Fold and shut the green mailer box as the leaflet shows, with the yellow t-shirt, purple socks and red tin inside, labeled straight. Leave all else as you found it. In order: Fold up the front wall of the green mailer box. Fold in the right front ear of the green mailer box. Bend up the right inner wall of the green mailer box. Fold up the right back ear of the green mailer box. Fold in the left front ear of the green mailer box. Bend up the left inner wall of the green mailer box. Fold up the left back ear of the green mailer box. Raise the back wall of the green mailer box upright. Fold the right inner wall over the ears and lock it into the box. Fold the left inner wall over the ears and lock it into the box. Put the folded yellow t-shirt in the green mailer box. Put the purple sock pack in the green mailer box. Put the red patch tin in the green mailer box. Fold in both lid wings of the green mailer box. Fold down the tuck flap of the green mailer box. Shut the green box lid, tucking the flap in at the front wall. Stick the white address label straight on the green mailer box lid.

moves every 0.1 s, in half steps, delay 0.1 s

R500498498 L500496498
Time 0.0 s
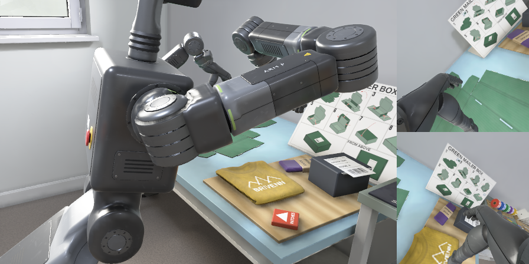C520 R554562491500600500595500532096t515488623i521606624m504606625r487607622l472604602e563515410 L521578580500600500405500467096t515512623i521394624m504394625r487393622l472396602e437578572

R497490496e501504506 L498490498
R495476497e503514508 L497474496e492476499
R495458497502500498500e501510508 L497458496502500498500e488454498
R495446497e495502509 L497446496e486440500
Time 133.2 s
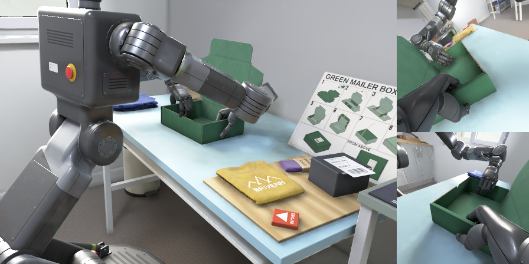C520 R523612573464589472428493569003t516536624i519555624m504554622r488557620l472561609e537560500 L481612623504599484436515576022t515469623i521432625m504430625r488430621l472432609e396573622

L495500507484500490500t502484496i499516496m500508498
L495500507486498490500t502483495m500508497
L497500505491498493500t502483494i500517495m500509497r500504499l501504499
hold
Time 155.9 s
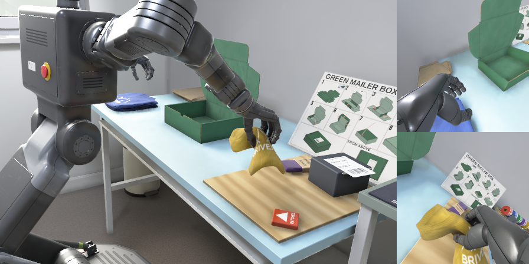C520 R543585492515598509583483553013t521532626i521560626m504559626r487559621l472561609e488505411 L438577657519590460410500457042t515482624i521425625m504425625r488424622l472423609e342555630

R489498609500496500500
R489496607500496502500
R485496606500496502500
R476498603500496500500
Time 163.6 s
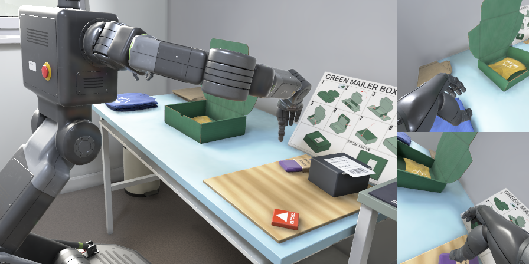C520 R571588521504598519516481597081t515499625i521595626m504594625r487596622l472595607e515529433 L439578657519590460410500457042t515482624i521425625m504425625r488424622l472423609e342556630

R556504459498460500500
R556504459498460500500e532524562
R554504459498462500500e539518577
R543502467498470500500e532516574
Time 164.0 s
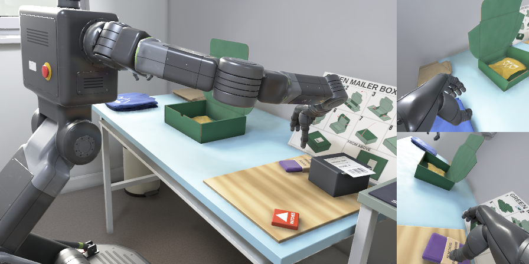C520 R582589512497598519487481597081t515499625i521595626m504594625r487596622l472595607e522535446 L439578657519590460410500457042t515482624i521425625m504425625r488424622l472423609e342555630

R520502483498484500500
hold
R497498496498500498500
hold
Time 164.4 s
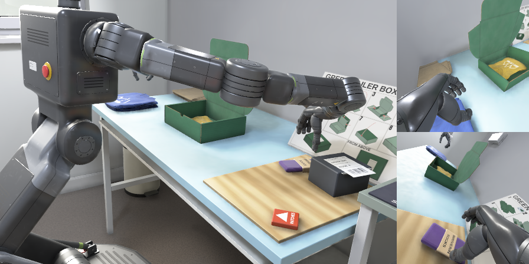C520 R585590510496598518480482596081t515499625i521595626m504594625r487596622l472595607e525536452 L439578657519590460410500457042t515482624i521425625m504425625r488424622l472423609e342555630

hold
R500498498
R500502500
R499528506489500498500
R498560512479500495500
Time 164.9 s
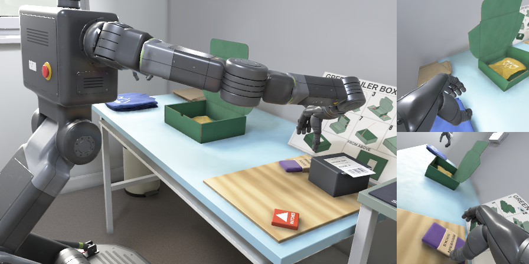C520 R585591510497599517481483597081t515499625i521595626m504594625r487596622l472595607e525536453 L439578657519590460410500457042t515482624i521425625m504425625r488424622l472423609e342555630

R496578515479500495500
R498578511483500497500
R499558506489500498500
R498532502
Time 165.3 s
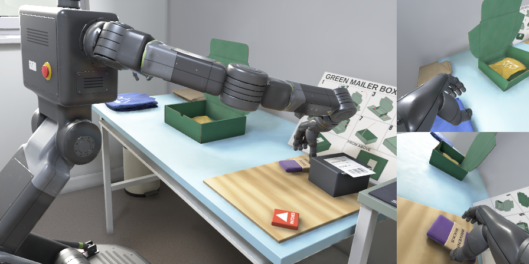C520 R585607512499600502480497598081t515499625i521595626m504594625r487596622l472595607e526542459 L439578657519590460410500457042t515482624i521425625m504425625r488424622l472423609e342555630

R498516498
R498514498
R500508500
hold
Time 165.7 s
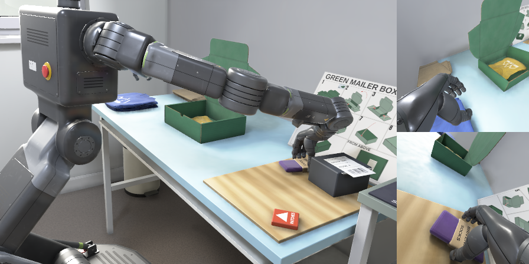C520 R585612512499600502480498598081t515499625i521595626m504594625r487596622l472595607e526543460 L439578657519590460410500457042t515482624i521425625m504425625r488424622l472423609e342555630

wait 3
R498498498
Rt500504500i500496500m500495500r500495500l500495502
hold
Rt500504500i500496500m500495500r500495500l500495502
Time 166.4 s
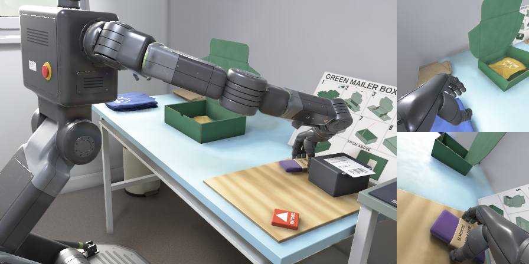C520 R585612512499600502480498598077t515500625i521593626m504592625r487593622l472593608e526543460 L439578657519590460410500457042t515482624i521425625m504425625r488424622l472423609e342555630

Rt500504500i500496500m500495500r500495500l500495501
Rt500504500i500496500m500495500r500495500
Rt500504500i500496500m500495500r500495500l500497500
Rt500504500i500496500m500495500r500495500l500496500
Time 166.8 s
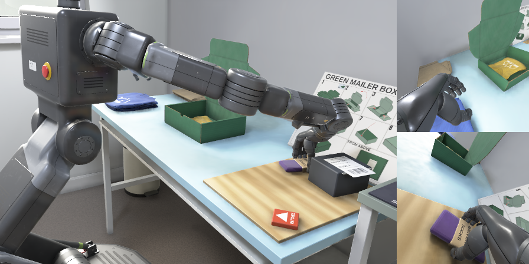C520 R585612512499600502480498598067t515504624i521588626m504586625r487587622l472586610e526543460 L439578657519590460410500457042t515482624i521425625m504425625r488424622l472423609e342555630

Rt500505500i500496500m500495500r500495500
Ri500496500m500495500r500495500l500496500
Rt500505500i500496500m500495500r500495500l500497500
Rt500505500i500495500m500495500r500495500l500497500
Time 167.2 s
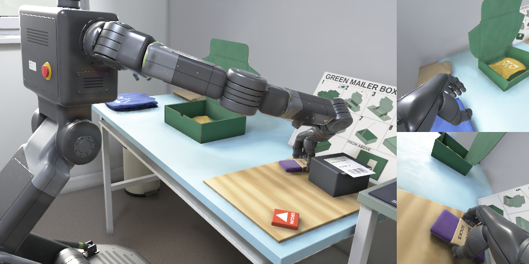C520 R585612512499600502480498598058t515508624i521583626m504580625r487581622l472581610e526543460 L439578657519590460410500457042t515482624i521425625m504425625r488424622l472423609e342555630

Rt500505500i500495500m500495500r500495500l500497500
Rt500505500i500495500m500495500r500495500l500497500
Rt500505500i500495500m500495500r500495500l500497500
Rt500505500i500495500m500495500r500495500l500497500
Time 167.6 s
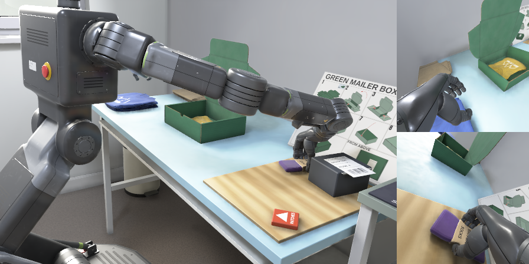C520 R585612512499600502480498598048t515512624i521577626m504574625r487575622l472578610e526543460 L439578657519590460410500457042t515482624i521425625m504425625r488424622l472423609e342555630

Rt500505500i500494500m500495500r500495500l500497500
Rt500506500i500494500m500495500r500495500l500497500
Rt500506500i501494500m500495500r500495500l500496500
Rt500506500i501494500m500495500r500495500l500496500
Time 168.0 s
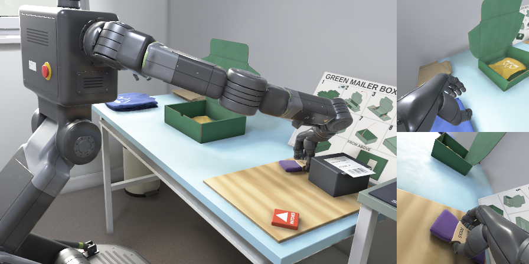C520 R585612512499600502480498598039t515516625i521570626m504568625r487569622l472574610e526543460 L439578657519590460410500457042t515482624i521425625m504425625r488424622l472423609e342555630

Rt500506500i500494500m500495500r500494500l500496500
Rt500507500i500494500m500495500r500494500l500495500
Rt500507500i500493500m500494500r500494500l500494500
Rt500508500i500493500m500494500r500494500l501494500
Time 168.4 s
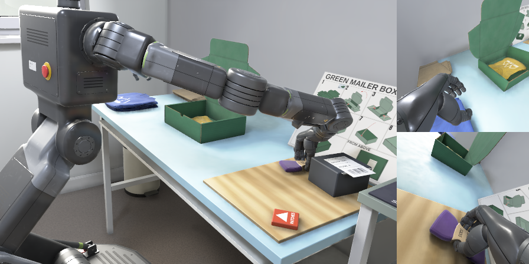C520 R585611512499600501480498598029t515519625i521564626m504562626r487562622l472568610e526543460 L439578657519590460410500457042t515482624i521425625m504425625r488424622l472423609e342555630

Rt500509499i500492499m500494499r500494500l501494499
Rt500510499i500491499m500494499r500494499l500494500
Rt500511499i500492499m500494499r500493499l500494500
Rt500505499i499492499m500494500r500494500l500495500
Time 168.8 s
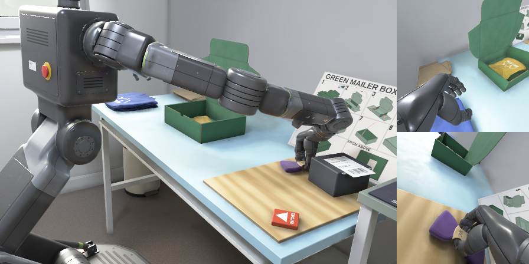C520 R585611512499600501480498598021t515521625i522558626m504557626r487556622l472560609e526543460 L439578657519590460410500457042t515482624i521425625m504425625r488424622l472423609e342555630

Ri499491498m500494499r500495500l500494500
Ri499496499m500493499r501494500l500494500
Rm501493499l500494500
Rt501513498i500493498m501497498l500495500
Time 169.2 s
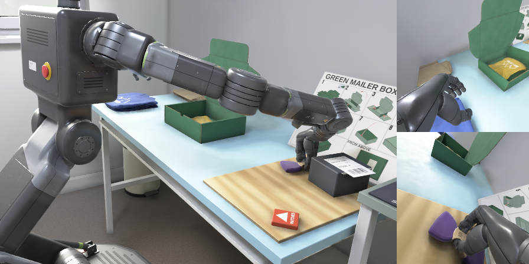C520 R585611512499600502480498598019t515520625i521555627m503553626r487550623l472553610e526543460 L439578657519590460410500457042t515482624i521425625m504425625r488424622l472423609e342555630

Rt502528493i499485494m501494496r500498499
Rt503541486i498479491m501491494
Rt504543483i498478489m501489494
Rt503531486i498483492
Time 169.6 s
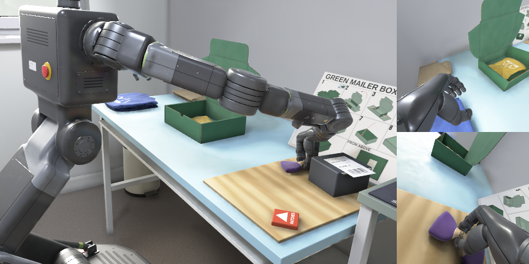C520 R585612512499600502480498598000t516539621i521546624m505546622r487548622l472549610e526543460 L439578657519590460410500457042t515482624i521425625m504425625r488424622l472423609e342555630

Rm500495498
R498492500i498481491
R498488500t504526487i498480490m500495498
R500478500
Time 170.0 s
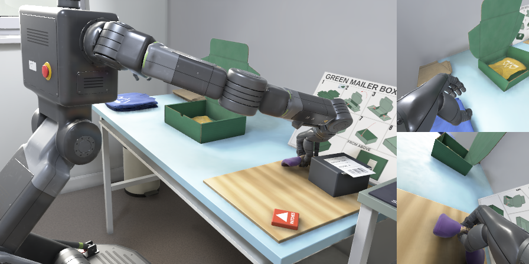C520 R585611512499600502480498598000t515540621i521548625m505543622r487548622l472549610e526543459 L439578657519590460410500457042t515482624i521425625m504425625r488424622l472423609e342555630

R500468500t504527487m500495498
R498450498504500499500e501476480
R497424496511500502500e500468474
R499406496517500503500
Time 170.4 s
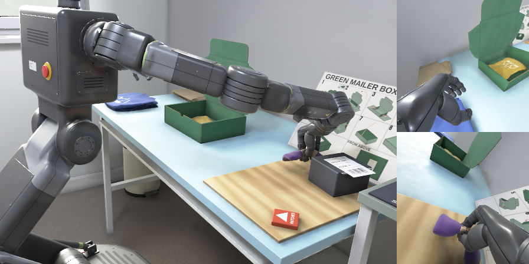C520 R585603512499600504480496598000t516539622i521548625m506543623r487548622l472549610e525538456 L439578657519590460410500457042t515482624i521425625m504425625r488424622l472423609e342556630

R499400496521500505500
R497418496519500505500
R498454498511500502500
hold
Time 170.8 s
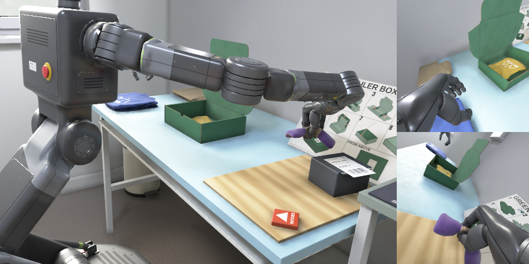C520 R585585512496599517481483597000t516539622i521548625m506543623r487548622l472549610e525535452 L439578657519590460410500457042t515482624i521425625m504425625r488424622l472423609e342556630

hold
hold
hold
hold
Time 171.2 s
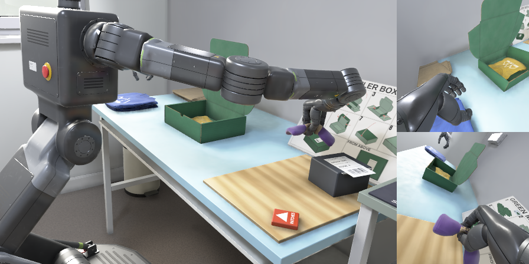C520 R585585512496598517481483597000t516539622i521548625m506543623r487548622l472549610e525535452 L439578657519590460410500457042t515482624i521425625m504425625r488424622l472423609e342556630

R496498499
hold
R498496498
hold
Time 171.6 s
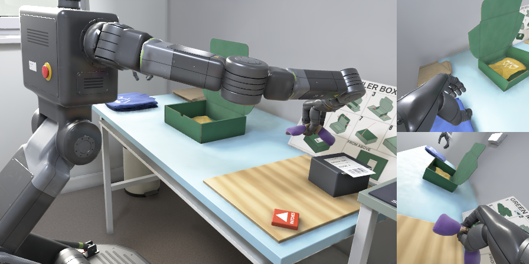C520 R585585512496598517481483597000t516539622i521548625m506543623r487548622l472549610e525535451 L439578657519590460410500457042t515482624i521425625m504425625r488424622l472423609e342556630

hold
hold
hold
hold
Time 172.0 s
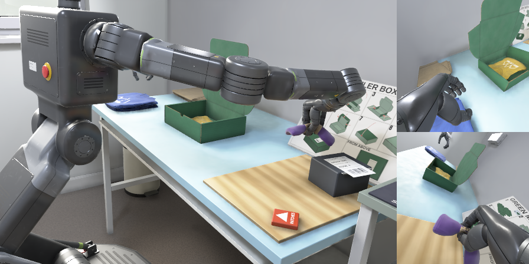C520 R585585512496598517481483597000t516539622i521548625m506543623r487548622l472549610e525535451 L439578657519590460410500457042t515482624i521425625m504425625r488424622l472423609e342556630

hold
hold
hold
hold
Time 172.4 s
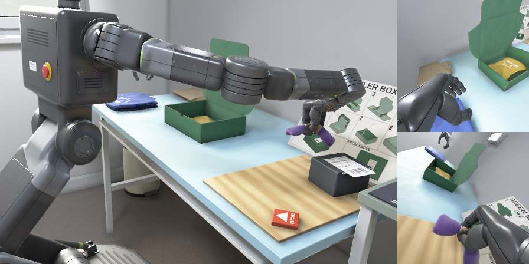C520 R585585512496598517481483597000t516539622i521548625m506543623r487548622l472549610e525535451 L439578657519590460410500457042t515482624i521425625m504425625r488424622l472423609e342556630

hold
hold
hold
hold
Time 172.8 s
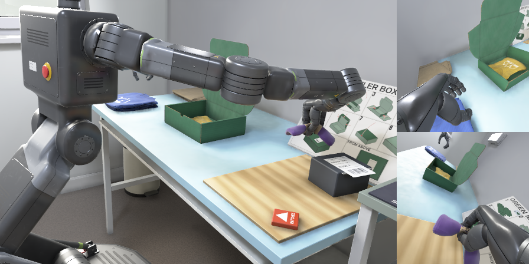C520 R585585512496598517481483597000t516539622i521548625m506543623r487548622l472549610e525535451 L439578657519590460410500457042t515482624i521425625m504425625r488424622l472423609e342556630

hold
hold
R464496526502496500500
R429494552504492501500
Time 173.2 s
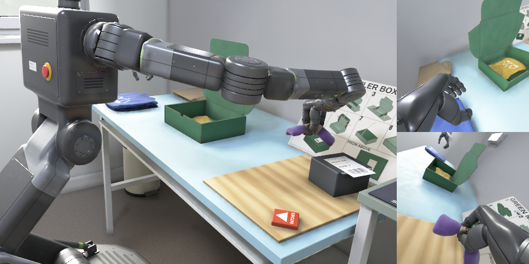C520 R584585512496598517481483597000t516539622i521548625m506543623r487548622l472549610e524534450 L439578657519590460410500457042t515482624i521425625m504425625r488424622l472423609e342556630

R413492563504488501500
R415492562504490501500e493490479
R413494565504490501500
R415494564504490501500
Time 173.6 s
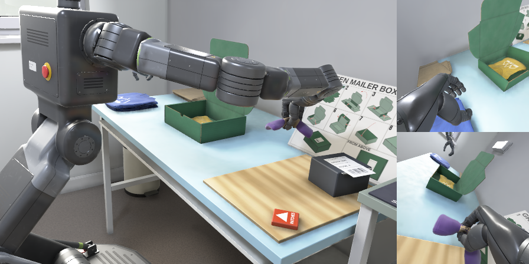C520 R567584526494598519474480594000t516539622i521548625m506543623r487548622l472549610e522533444 L439578657519590460410500457042t515482624i521425625m504425625r488424622l472423609e342555630

R415494564504488501500
R417494564504488501500
R418494568502490502500
R422494571502490500500e512504524
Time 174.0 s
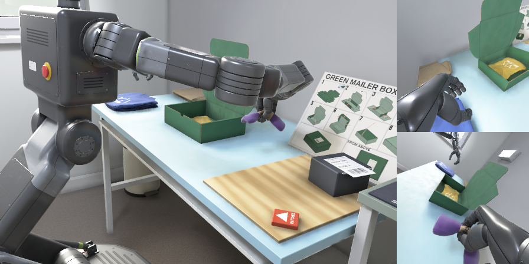C520 R549583539492597521466477591000t516539622i521548625m506543623r487548622l472549610e522534445 L439578657519590460410500457042t515482624i521425625m504425625r488424622l472423609e342556630

R429496576502488500500e519504542
R436498583500486500500e521512557
R441498588498486498500
R444498590497488496500
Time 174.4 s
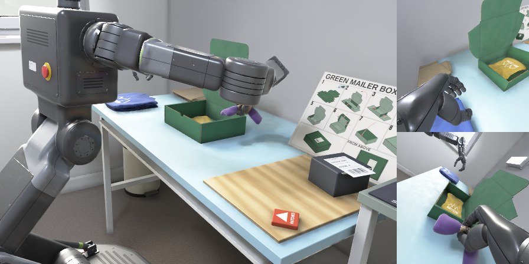C520 R534583556490597520458477588000t516539622i521548625m506543623r487548622l472549610e526536457 L439578657519590460410500457042t515482624i521425625m504425625r488424622l472423609e342555630

R443498588497488496500
R443498588496486499500
R445498588496486499500e513502593
R444498590498488498500
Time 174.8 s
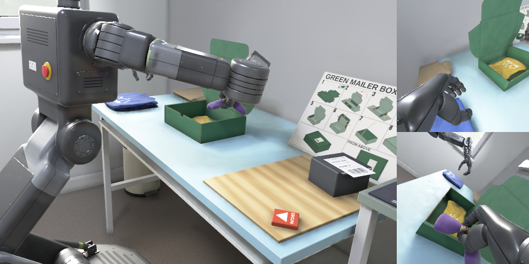C520 R522583576490598516449481584000t516539622i521548625m506543622r487548622l472549610e529539476 L439578658519590460410500457042t515482624i521425625m504425625r488424622l472423609e342556630

R445498588497488496500
R445498588497486496500
R443498588498486498500e486498603
R445504586497488496500
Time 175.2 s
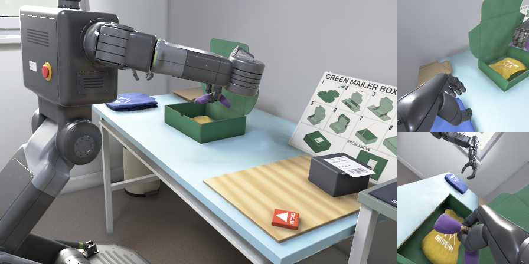C520 R510583595490599513440484579000t516539622i521548625m506543622r487548622l472549610e528539497 L439578658519590460410500457042t515482624i521425625m504425625r488424622l472423609e342556630

R452526577493490493500
R461556559488492490500
R479580532488496488500
R491592509486498488500e474524541
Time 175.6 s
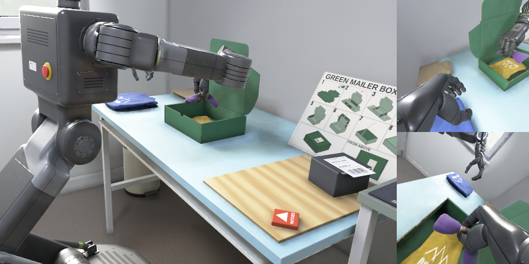C520 R501592610495600505434493575000t516539622i521548625m506543622r487548622l472549610e522542515 L438578658519590460410500457042t515482624i521425625m504425625r488424622l472423609e342556630

R500570498491500491500e485516521
R500538498
R500524498
R499520496
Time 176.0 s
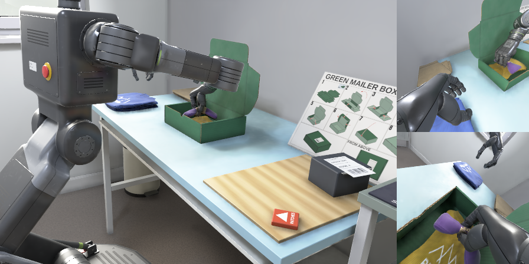C520 R501605610500600499434500575000t516539622i521548625m506543622r487548622l472549610e519545518 L439578658519590460410500457042t515482624i521425625m504425625r488424622l472423609e342556630

R499512496
hold
R500498498
R500498498
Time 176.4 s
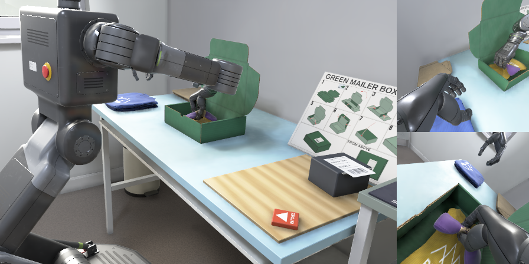C520 R501608610500600499434500575000t516539622i521548625m506543622r487548622l472549610e519546518 L438578658519590460410500457042t515482624i521425625m504425625r488424622l472423609e342556630

hold
Rt502519492i499487494m499497498r500502501l499502500
Rt501504500i501507502m498514504r498518504l495515503
Rt499467505i502541503m499541507r497541504l496538500
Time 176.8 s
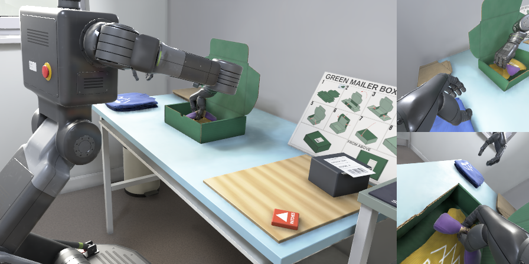C520 R501608610500600500434500575000t516539622i519549625m506543622r487549622l471550610e519546518 L438578658519590460410500457042t515482624i521425625m504425625r488424622l472423609e342556630

Rt498455503i501553500m501557504r498550500l500547494
Rt500453498i501546495m498550497r502535497l504534493
Rt501474496i500525494m498527496r503516497l503516494
Rt501488497i500507498r502510497l503508495
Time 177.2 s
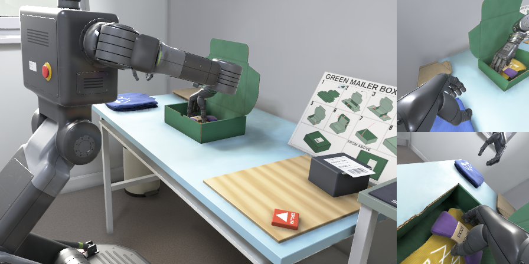C520 R501608610500600500434500575094t515493625i521603625m505602626r486599624l470598606e519546518 L438578658519590460410500457042t515482624i521425625m504425625r488424622l472423609e342556630

Rt500497499
hold
R500492498t500501500i500499500
R500476498
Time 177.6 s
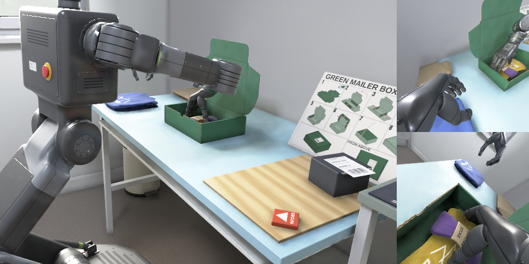C520 R501608610500600500434500575096t515487623i521606624m504607626r487607622l473601604e519546518 L438578658519590460410500457042t515482624i521425625m504425625r488424622l472423609e342556630

R501450496504500501500
R503418493511500508500
R511404480516504514500e527472453
R527416453516514514500
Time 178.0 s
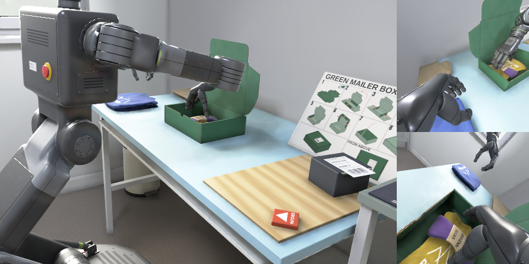C520 R501596610496600505434494575096t515488623i521606624m504607626r487607622l473601604e523542512 L438578658519590460410500457042t515482624i521425625m504425625r488424622l472423609e342556630

R543442426512522510500
R550476409507526505500
R555492402505528503500
R557496400505530503500e511488379
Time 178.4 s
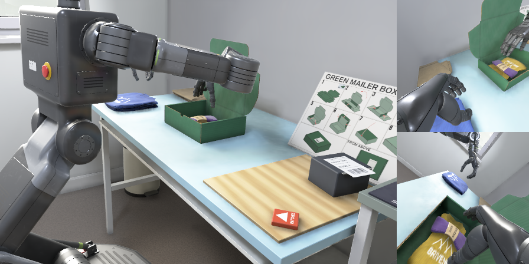C520 R510586595492599514448484584096t515488623i521606624m504607626r487607622l473601604e529540488 L439578658519590460410500457042t515482624i521425625m504425625r488424622l472423609e342555630

R555496402504530501500e503482382
R557498400504530501500e494482386
R555500402502528502500
R555496402502528502500
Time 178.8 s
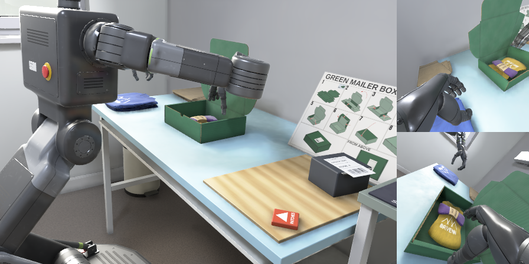C520 R522585574495598519468480593096t515488623i521606624m504607626r487607622l473601604e528536463 L438578658519590460410500457042t515482624i521425625m504425625r488424622l472423609e342556630

R555498402504528501500
R557496400504530501500
R555498402502530502500
R554496404502530502500
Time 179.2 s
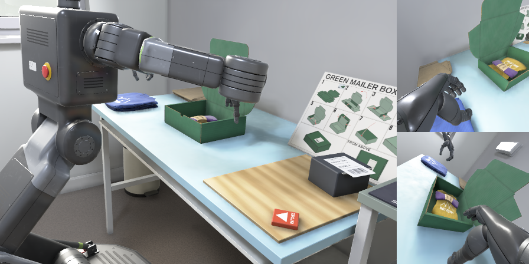C520 R535585553498597523489477597096t515488623i521606624m504607626r487607622l473601604e521532443 L439578657519590460410500457042t515482624i521425625m504425625r488424622l472423609e342556630

R546498418502524502500
R525498455502512502500
hold
hold
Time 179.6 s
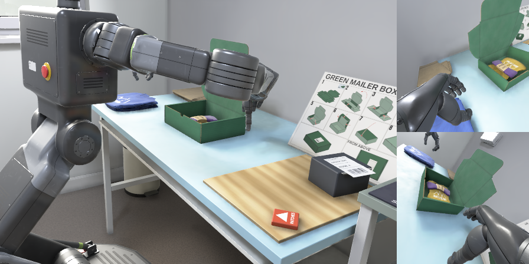C520 R542585540500597525503475597096t515488623i521606624m504607626r487607622l473602604e516529434 L438578657519590460410500457042t515482624i521425625m504425625r488424622l472423609e342556630

hold
hold
hold
R500498498
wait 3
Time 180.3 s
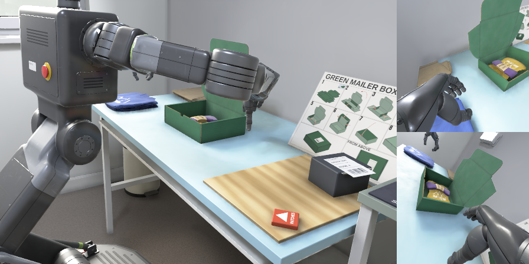C520 R542585540500597524503476597096t515488623i521606624m504607626r487607622l473603603e516529434 L439578657519590460410500457042t515482624i521425625m504425625r488424622l472423609e342556630

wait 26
B500501499
B500506490
B502516473
B503526456
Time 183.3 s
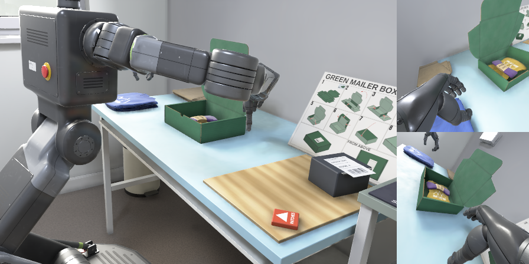C520 R542585538500597525504475597096t515488623i521606624m504607626r487607622l472603603e512529433 L441578657518590460409500459042t515482624i521425625m504425625r488424622l472423609e344556635

B504532447
B504532447
B503525458
R503502495 B501514476
